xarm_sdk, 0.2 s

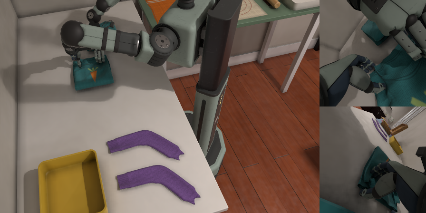R 455 83 19, -4 5 -100, -57 82 6, 50, tips 12 8 105, 18 71 105, 3 71 105, -10 71 102. L 541 165 22, -5 4 -100, -73 68 6, 50, tips 12 -8 104, 18 -71 105, 3 -71 105, -11 -71 102. Base. Camera -325 983 1001, 29 -58 -76, -89 -45 0
right.set_servo_cartesian([455.1, 82.8, 19.1, 176.4, -0.1, -144.9])
right.set_gripper_position(530)
right.move_thumb(12.5, 8.0, 104.9)
right.move_index(17.8, 70.7, 105.5)
right.move_middle(3.1, 71.2, 105.4)
right.move_ring(-10.2, 71.4, 102.0)
left.set_servo_cartesian([540.5, 165.5, 21.8, 176.3, -0.2, -133.0])
left.set_gripper_position(531)
left.move_thumb(12.1, -7.8, 104.4)
left.move_index(17.7, -70.8, 105.4)
left.move_middle(3.2, -70.7, 105.2)
left.move_ring(-10.6, -71.5, 102.2)
base.move(0.0, 0.0, 0.0)

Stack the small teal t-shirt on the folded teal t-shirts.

right.set_servo_cartesian([454.5, 83.2, 12.0, 176.5, -0.2, -144.9])
right.set_gripper_position(529)
right.move_thumb(12.5, 7.8, 104.9)
right.move_middle(3.2, 71.2, 105.5)
right.move_ring(-10.2, 71.6, 102.0)
left.set_servo_cartesian([540.0, 165.6, 15.2, 176.4, -0.2, -133.0])
left.set_gripper_position(530)
left.move_thumb(12.1, -7.6, 104.4)
left.move_index(17.7, -71.0, 105.4)
left.move_middle(3.2, -70.9, 105.3)
left.move_ring(-10.5, -71.7, 102.2)
base.move(0.0, -0.2, 0.0)
